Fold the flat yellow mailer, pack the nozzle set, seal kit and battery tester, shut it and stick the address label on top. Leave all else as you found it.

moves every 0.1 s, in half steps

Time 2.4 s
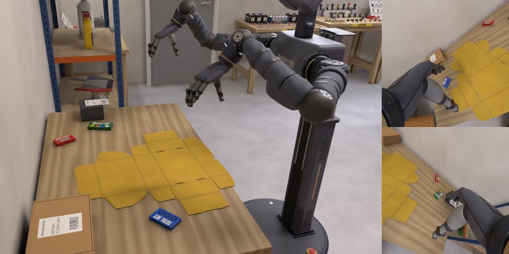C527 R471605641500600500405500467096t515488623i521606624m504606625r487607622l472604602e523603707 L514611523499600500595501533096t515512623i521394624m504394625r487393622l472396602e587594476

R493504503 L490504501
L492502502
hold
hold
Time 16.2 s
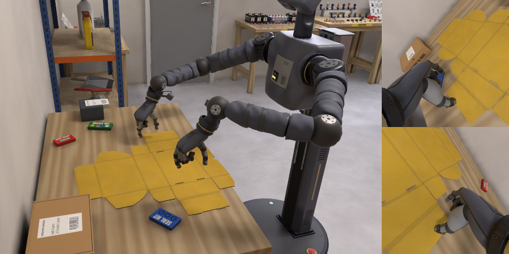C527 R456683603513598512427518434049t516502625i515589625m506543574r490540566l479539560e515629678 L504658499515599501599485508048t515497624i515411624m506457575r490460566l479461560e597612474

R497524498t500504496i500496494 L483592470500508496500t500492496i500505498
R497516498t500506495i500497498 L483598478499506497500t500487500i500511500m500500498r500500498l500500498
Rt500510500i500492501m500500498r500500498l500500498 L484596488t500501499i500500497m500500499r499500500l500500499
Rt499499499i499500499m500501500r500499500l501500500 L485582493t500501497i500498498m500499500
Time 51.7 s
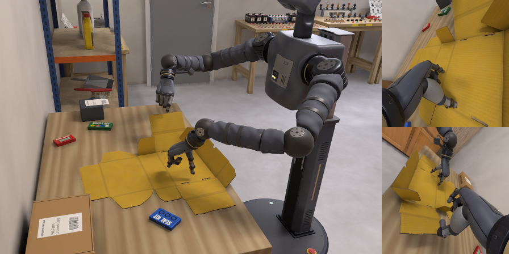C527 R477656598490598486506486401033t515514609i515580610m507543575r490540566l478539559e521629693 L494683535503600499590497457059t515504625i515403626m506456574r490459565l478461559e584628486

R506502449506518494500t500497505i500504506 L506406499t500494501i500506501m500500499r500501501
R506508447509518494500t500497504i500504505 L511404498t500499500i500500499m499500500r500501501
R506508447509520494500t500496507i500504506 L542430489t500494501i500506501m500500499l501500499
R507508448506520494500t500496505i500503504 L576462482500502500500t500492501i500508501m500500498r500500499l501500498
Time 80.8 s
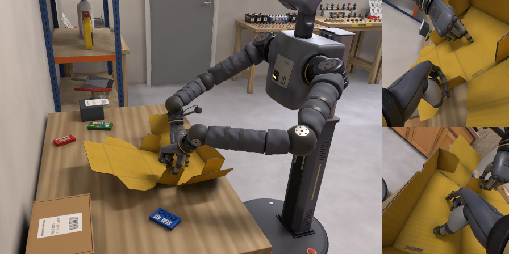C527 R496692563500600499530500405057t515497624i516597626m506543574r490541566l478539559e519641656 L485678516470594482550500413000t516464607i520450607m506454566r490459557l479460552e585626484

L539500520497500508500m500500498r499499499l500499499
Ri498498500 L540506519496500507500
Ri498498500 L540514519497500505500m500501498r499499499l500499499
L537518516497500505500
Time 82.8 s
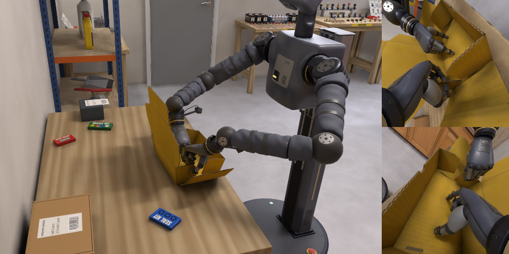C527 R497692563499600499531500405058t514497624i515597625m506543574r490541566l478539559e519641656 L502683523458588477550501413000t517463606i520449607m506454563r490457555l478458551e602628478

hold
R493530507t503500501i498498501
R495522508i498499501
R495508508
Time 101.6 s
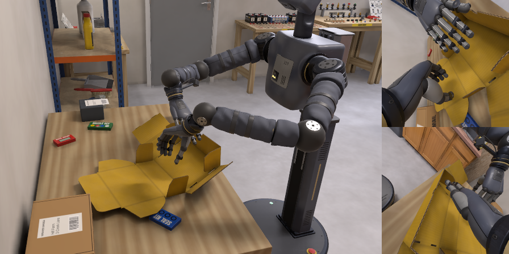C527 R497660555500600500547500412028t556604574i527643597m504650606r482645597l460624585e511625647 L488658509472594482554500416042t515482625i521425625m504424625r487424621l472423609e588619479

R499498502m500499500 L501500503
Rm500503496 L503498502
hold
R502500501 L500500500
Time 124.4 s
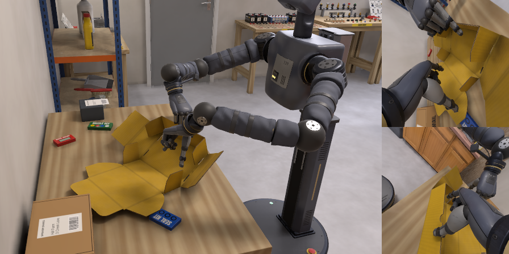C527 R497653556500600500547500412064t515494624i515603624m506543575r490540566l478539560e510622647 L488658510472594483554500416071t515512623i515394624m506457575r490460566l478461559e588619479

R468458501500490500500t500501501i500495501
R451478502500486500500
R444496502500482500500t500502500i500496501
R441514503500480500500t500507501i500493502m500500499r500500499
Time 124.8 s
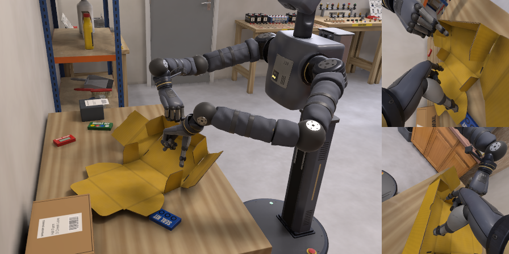C527 R486649556500600500557500418060t515495624i515599625m506543575r490540566l478539560e509617641 L488658510472594482554500416071t515512623i515394624m506457575r490460566l478461559e588619479

R446530503500482500500t500503500i500497500r501500500
R463562505500488500500t500505501i500494501r500500499
R481590507500494500500t500511501i500488501m500500497r500500497l501501498 Lt500498501i500503501
R497604508t500499500i500502500m500500501r499500500l501500500 L501500503
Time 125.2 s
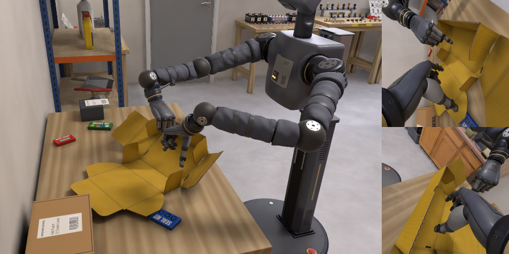C527 R480664557501600500563499423047t515504626i515588627m506544572r490540564l479539558e512617633 L488658510472594482554500416070t515511623i515396624m506457575r490460566l478461559e589619479

R503598507t500496499m500500501r500500501 L500500504t500497501i500505502
R506580506e511530502 L498498506t500496501i500506502
R506562506 L498498506t500495501i500505501
R509550508 L500498504t500496501i500505501m500500499r500500499
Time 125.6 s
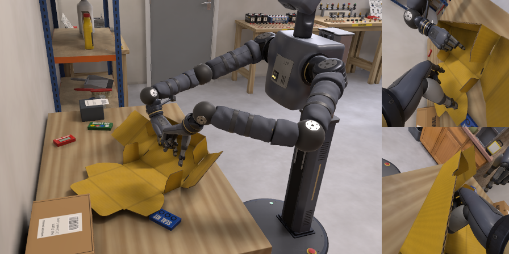C527 R481680558501600500563500422057t515498624i515596626m506543574r490540566l479539559e514624632 L488657511472594483554500416061t515506625i515402626m506457575r490460566l478461559e588619480

R514548511 L500498504t500489502i500511502m500500497r500500497l501499498
R513546513 L498498506t500496500i500502500m500499500r500500499l501500500
R513544513 Lt500498499i500501499r500500501e497492498
R508540510 L500498504
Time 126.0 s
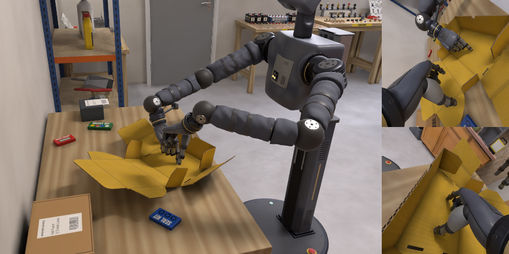C527 R484690561501600500563500422057t515497624i515596626m506543574r490540566l479539559e516630635 L488657512472594482554500416054t515501625i515407626m506456574r490460566l479461559e588618480

R504534505 L500498504t500499499i500500499r500500501l500500501
R503530502499498502500t500502500i500501500 L498500506t500496500i500503500
R503534502t500507501i500496501m500500499r500500499l500500499 L500500504t500495500i500504499
R505536503503502499500t500512501i500492501m500500497r500500497l500500497 L496502502t500495497i500504497
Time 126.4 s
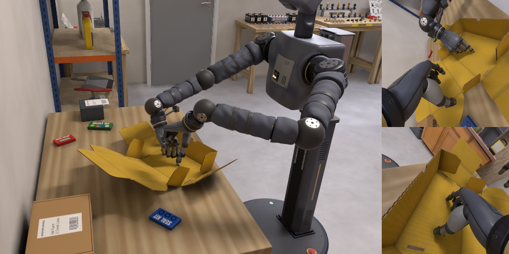C527 R484692561500600498563499423058t515496624i514595626m506544574r490540566l479539559e517632635 L488656513472594482554500416049t515497624i515410625m506456574r490460566l479461560e587618480

R508536505504508498500t500513502i501492501 L494504501t500495495i500504494
R515536507503512499500t501514502i501491501m500500497r500500497 L492506502501502498500t500495492i500505492
R523536508504516500500i501492501m500500497r500500497l501501497 L493504503i500504493
R533536511506520499500m500500497e506530551 Lt500495491i500504492
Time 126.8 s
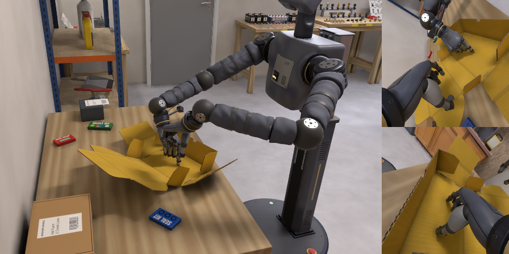C527 R486691561499600498556499417053t509499624i512590626m506544570r490540562l479539555e517635641 L487657514472595483553500415040t516491617i516416616m506456574r490460566l479461560e587618480

R537536512505522496500t505511501m500500497r500500497e509528553 L496502502t500495491i500504492
R542538512505524496500t506509501i503497501m500500497r500500497l500500498 L496504502t500494492i500504493
R544538513507522497500t508507501i503499500m500500497l500500498 L496504502t500495494i500505495
R538538515507520497500t509505501i503500500m500500497r500501498 L496508502t501496497i501505497
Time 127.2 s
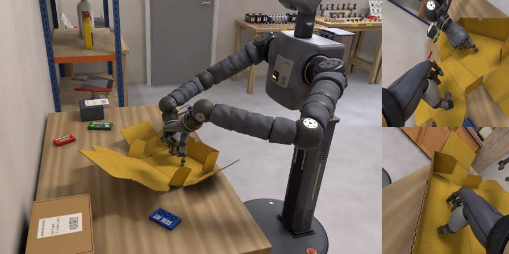C527 R492691562498600498543499410050t506502624i512590626m506544566r490540559l479540553e517638652 L487657514472595483553500415031t516485608i516421609m506456574r490460566l479461560e586618480

R535538513505518496500t509502501i504501500m500501498l500501499 L495514504t500498500i500502500
R527538510503514495500t509500501i503500500m500501500r499502500l500501501 L494526501t501492499i501507498m500501497r500500498l500500498
R521540511503510495500t509500501i503500500m500500502r499501502l500500502 L496532500t500498500i500501500m500501500r500500499l501500500
Rt510500501i503501500m500499504r500500503l500499503 L497524498t501494498i501506498m500500498r500500498l500500499
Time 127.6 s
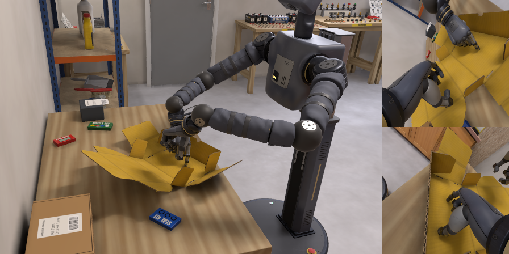C527 R497692563498600498533499405054t505500623i512593625m506544566r490542559l478540554e518640657 L487662515472595483553500415022t516479606i517427607m506457573r490460565l479461559e586620481

Rm500499504r500499503 Lt500502500i500498501m500500501r500500501l500500501
Rt510500502m500500504r500499503l501499502 Li500499501
Ri503501501m500500503l501500502
Rr500500502 L496502500
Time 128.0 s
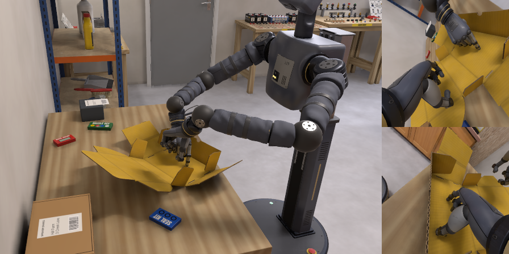C527 R497692563498600499532499405058t510496624i513595625m506543571r490540562l479539556e518641657 L487662515472594483553500415024t516480606i517426608m506457574r490460566l478461559e586620481

Rt505502501m500500502r500500502l500500502
Rt505505501i502498501 L494504498
Rt504509501i501493501m500500499r500500499l501500500 L490506496
Rt505514501i502488501m500500497r500500497l501500498
hold
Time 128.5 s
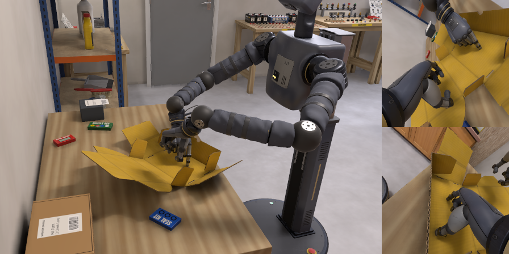C527 R497692563499600498532499405059t511495623i513596625m506544571r490541563l479539557e518641657 L487663515472595483553500415024t516480606i517426608m506457574r490460566l478461559e586620481

Rt505512502i502491501m500500497r500500497l500500498
Rt504509502i501493501m500500497r500500497l500500498
Rt504507502i501495501m500500497l500501498
Rt504506501i501496501m500500499r500501499 L506508494500486500500
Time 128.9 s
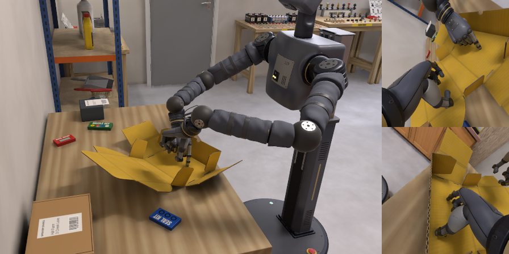C527 R498692563499600499533499405059t511495624i513596625m506544567r490540559l479540554e518641657 L487663515472594483553500415024t516480606i517426608m506457574r490460566l478461559e586620481

Rt504505501i501497501m500500501r500501501l500501501 L521514490500470500500t500499500i500501500
Ri501498501m500500503r500500502l500500502 L529518488500460500500t500498500i500503499r500500499
Rm500500504r500500503 L529520488500458500500t500499500i500502500r500500501
Rt505504501r500500503l501499502 L523534491500466500500t500498499i500503499r500500499
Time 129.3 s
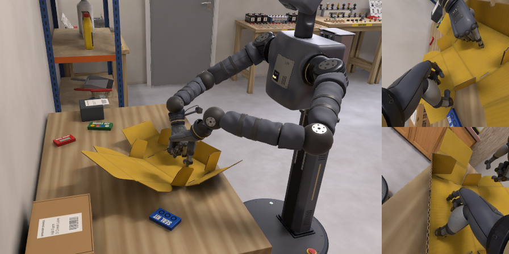C527 R498692563499600498533499405059t511495623i513596625m506543570r490541562l478540556e518641657 L494666512478594475575500434022t516479606i517428607m506457574r490460566l478461559e593621478

Ri502499500m500500503l501499502 L513550491500478500500t500498500i500502500r500500501
Rr500500502 L503554495499488497500r500500499
Rl500500501 L498546496r500500501
Rl500500501 L496534500500500500500t501496500i500503500
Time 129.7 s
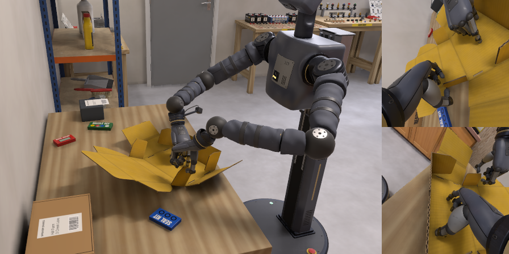C527 R497692563499600499533499405059t511495623i514596625m506543572r490541564l479539558e518641657 L495675512480594473580500440019t516477606i517430607m506457574r490460566l478461559e596625478

Rm500500501 L497528501t500499500i500501500r500500501
Rt504503501r500500501 L496518500t501495498i501505498m500500499r500500498l500500499
L493508500t501497500i501505500m500500501r500500499l501500500
R505530508 Lt501497500
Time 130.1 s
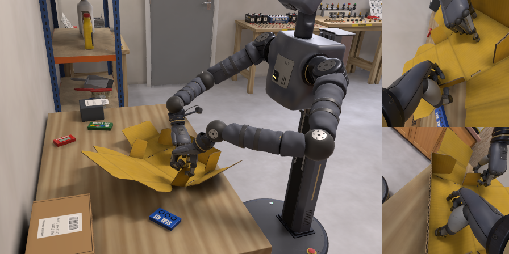C527 R497692563499600499533499405060t511495623i514596625m506543573r490541565l479539558e518641657 L495678512480594474580500439013t517473605i518434606m506457573r490460565l478461559e596626479

R502520508 Lt500498501i500503501r500500501
R498512511 Lt500497501i500504501
R491504514 Lt500497500i500504500
R486502526 Lt500497500i500505500
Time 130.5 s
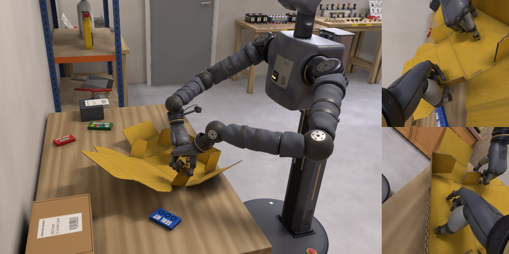C527 R496692565500600500533500406056t513499624i515597625m506543573r490541565l479539558e518640658 L495678512480594474580500439007t517470607i518439608m506457574r490460566l479461559e596626479

R484504540 Lt500497500i500505500
R494504536 L499500502500502500500t500497500i501505500
R505504522 L496500502500504500500t500497500i501505500
R514504511 L492502502500508500500t500497500i501505500
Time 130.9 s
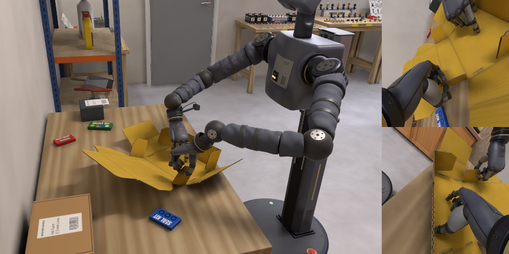C527 R495691570500600500533500405055t514499624i515595625m506543573r490541565l479539558e518640663 L494678512479594474579500438001t517467607i519444608m506457574r490460566l479461559e595626479

R522504507 L489502502500512500500t500497500i500505500
R528504504 L487500501500516500500t500497500
R533504504 L486500503500518500500t500496500
R537504502 L485502505500520500500t500501499i500501499
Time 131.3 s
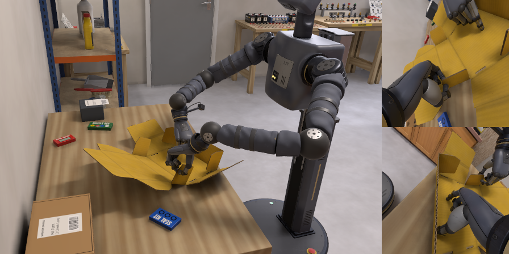C527 R501691571500600499533500405057t514498624i515595625m506543573r490541565l479539558e519641666 L491678513476594477570500429000t517463607i519447609m506457574r490460566l479461559e593625480

R538504500 L485500505500522500500t501495496i502507496m500500498r500500498l500500499
R538504500e502500511 L485500505500522500500t502490493i503512492m500500497r500500497l500500497
R537504502e502500511 L486500508500520500500t502485491i503514490m500500497
R532504502 L488500507500516500500t501486492m500500497r500500497l501500497
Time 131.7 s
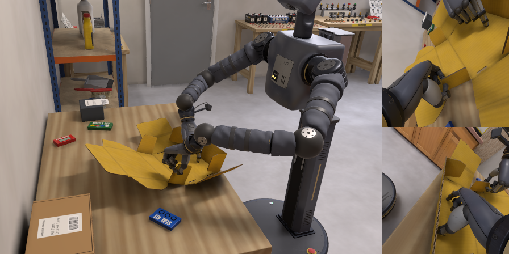C527 R509691571500600499533500405056t513498624i515595625m506543573r490541565l479539558e520642669 L488678514473594480559500419000t518463606i519449608m506457571r490460563l479461557e589626482

R526504500 L490498505500514500500t502485492i503514490m500500497r500500497l501499497
R522504500 L492498505500510500500m500500497
L494500501500506500500m500500497r500500497l500500498
R486502491 L497500501500504500500m500500497r500500497l500500498
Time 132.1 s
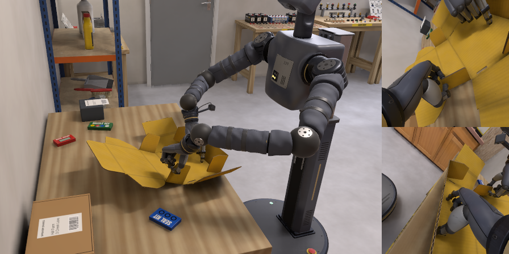C527 R512691571500600499533500405056t512498624i515595625m506543573r490541565l479539558e521643669 L487678515472594482553500415000t517463606i519449608m506457568r490460561l479460554e587626483

R456500479
R437498469 Lm500500497r500499498l500499498
R435496468
R453504477
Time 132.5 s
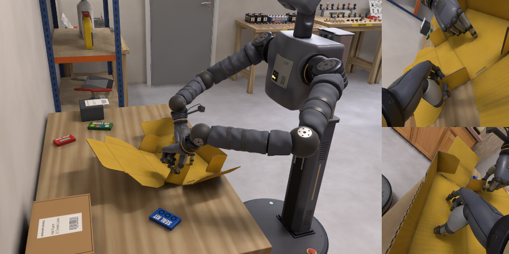C527 R499691565500600500533500405056t515498624i515595625m506543573r490541565l479539558e519641661 L486678515472594483553500415000t517463606i519449608m506457565r491459558l479460552e587626483

R478516490i500501500m500500502r500499501l500500501 Lm500499498r499499499l500499499
R494526498
R498528503m500500501l500500501
R499500502i499502500 L496502500m500499499r500499499
